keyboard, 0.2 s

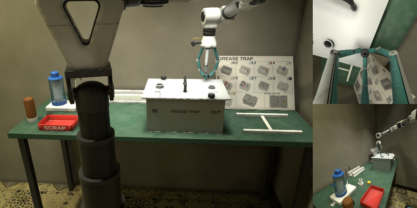R 251 405 1327, 0 100 0, 27 0 96, 22, tips 0 -17 198, 15 10 198, -14 9 199. Base. Camera 610, -1 39 92, 100 1 0

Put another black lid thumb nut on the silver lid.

> f4 x15
